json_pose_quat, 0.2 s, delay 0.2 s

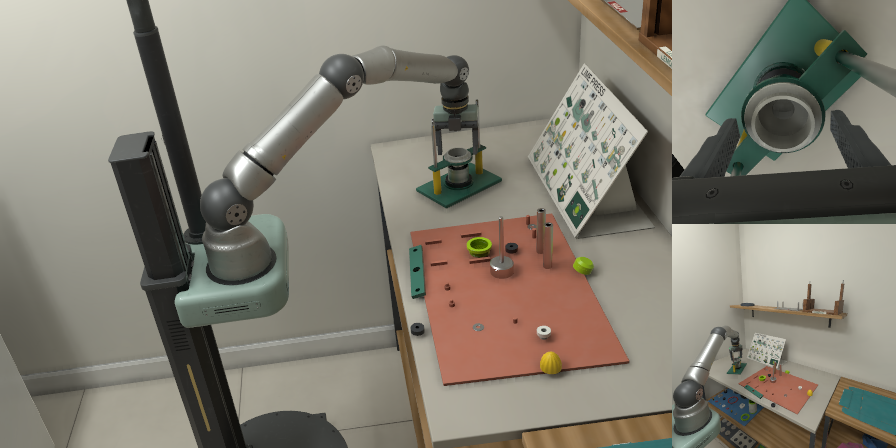R 614 352 117, 0 0 -100, 97 -26 0, 81. Base. Camera 310 -1445 1086, -2 84 -54, 99 -6 -13
{"arm": {"position": [0.614, 0.352, 0.117], "rotation": [0.000, 0.793, 0.609, -0.001], "gripper": 0.081}, "base": [0.000, 0.000, 0.000]}

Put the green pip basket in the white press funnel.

{"arm": {"position": [0.644, 0.324, 0.194], "rotation": [0.000, 0.793, 0.609, 0.000]}}
